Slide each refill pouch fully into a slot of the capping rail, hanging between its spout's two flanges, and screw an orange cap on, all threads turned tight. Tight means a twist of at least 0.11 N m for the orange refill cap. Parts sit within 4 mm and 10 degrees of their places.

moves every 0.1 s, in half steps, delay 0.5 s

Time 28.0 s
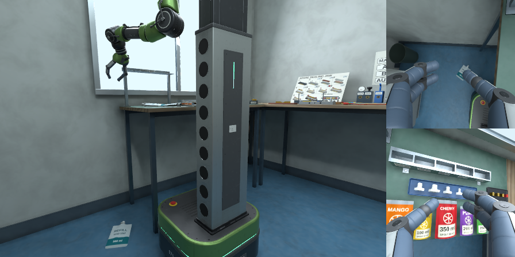C508 R532441654491582556564461567038t500472645i512527647m488527647e551412551 L383464538456588515572525565038t500528645i512473647m488473646e474411484

L475536384486468469500
L477534382488468469500
L479530383490468471500
L482526391492472473500
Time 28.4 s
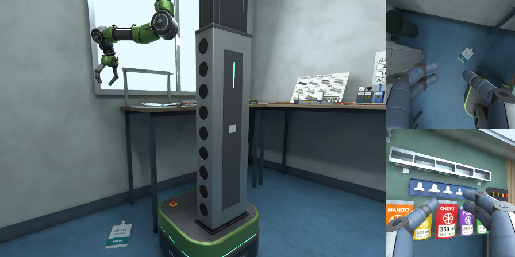C508 R532441654491582556564461567038t500472645i512527647m488527647e551412551 L378472518472596499564520574038t500528645i512473647m488473646e466412488

L486522403493474478500
L490516425495480482500
L495510446497486488500
L498504470
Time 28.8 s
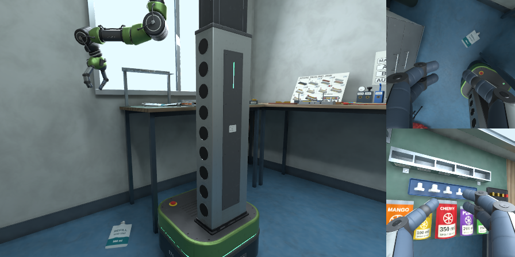C508 R532441654490582556564461567038t500472645i512527647m488527647e551412551 L374478498491599488553515584038t500528645i512473647m488473646e454411489

L501502486498496498500
L502500496
hold
hold
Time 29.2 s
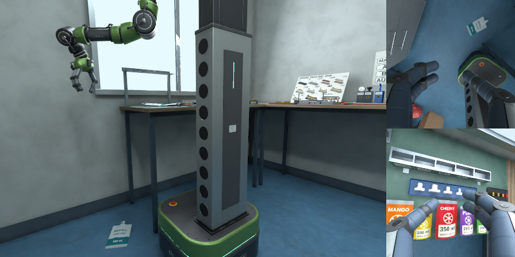C508 R532440654491582556564461567038t500472645i512527647m488527647e551412551 L372482482507599485541511590038t500528645i512473647m488473646e444410486

hold
hold
L502498500
hold
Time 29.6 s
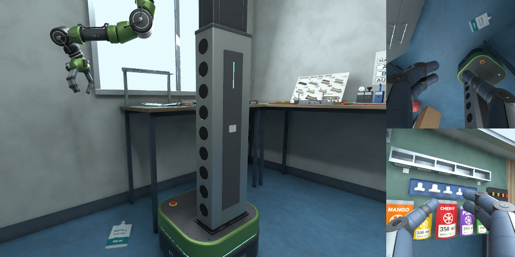C508 R532441654491582556564461567038t500472645i512527647m488527647e551412551 L372483480509598484539511591038t500528645i512473647m488473646e443410486

hold
B497503500
B487510500
B476519500
B470524500
L501502486 B474522500
B485513500
B495505497
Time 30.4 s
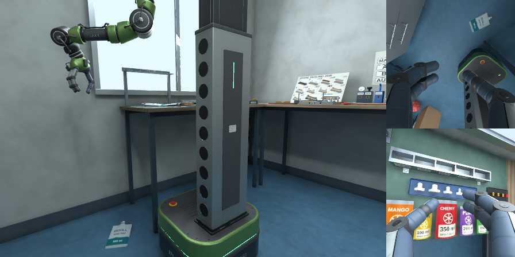C508 R532441654491582556564462567038t500472645i512527647m488527647e551412549 L372482479509598484539512591038t500528645i512473647m488473646e444410483

B498503491
B495507482
B491512474
B487517466
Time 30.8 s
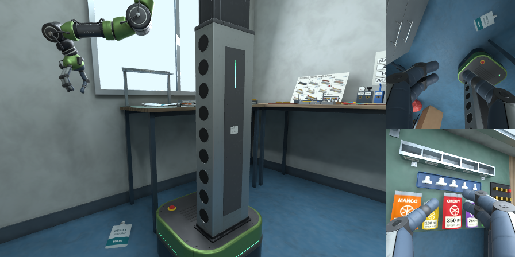C508 R532439637490582557564461566038t500472645i512527647m488527647e550412536 L371483464509598485539511591038t500528645i512473647m488473646e443410470

B483522459
B479526451
B477529445
B476532438
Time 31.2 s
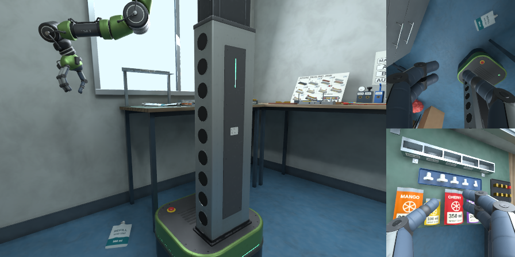C508 R536442638492582556566462565038t500472645i512527647m488527647e551412532 L370482469508598483542512590038t500528645i512473647m488473646e441410471

B476535433
B474537427
B472539423
B470542419
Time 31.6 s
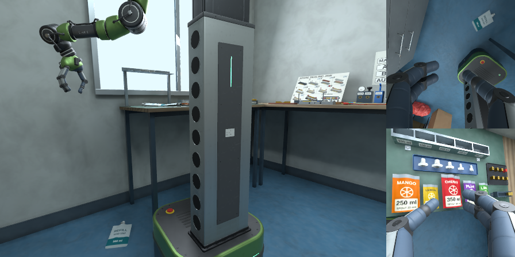C508 R550440620499582557573461556038t500472645i512527647m488527647e553412514 L365483474506598483553511584038t500528645i512473647m488473646e436410469

B468544416
B467545414
B467545412
B468546411
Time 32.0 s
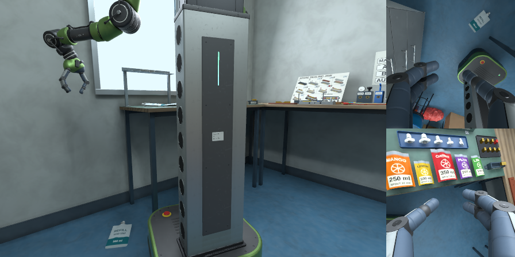C508 R569441597511582556583462541038t500472645i512527647m488527647e551412490 L359483489503598481569512572038t500528645i512473647m488473646e427410469

B468547411
B468546412
B468545414
B469543416
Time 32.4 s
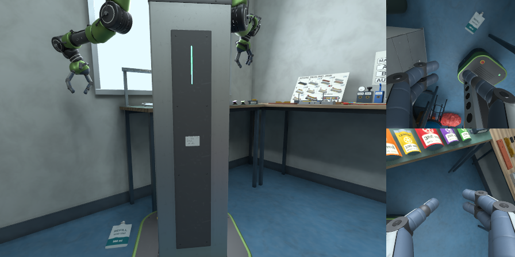C508 R585440559524582552590461519038t500472645i512527647m488527647e542412460 L355482505498598482584511553038t500528645i512473647m488473646e416410470

B470542420
B472540423
B473537428
B475534433
